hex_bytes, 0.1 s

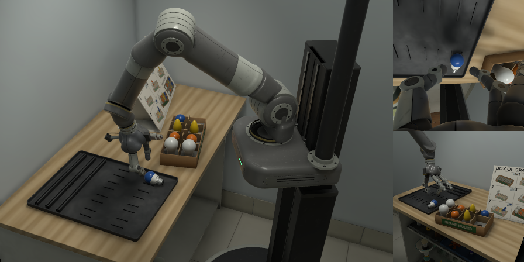R -163 1060 1358, 24 96 15, 20 -21 96, 51, tips 0 -38 176, 30 125 156, 0 36 178, -30 124 158. Base. Camera 1160, 1 56 83, 100 -3 0

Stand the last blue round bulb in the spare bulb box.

8067F189C800800800AB7800800800800800800800800800800800800800800800
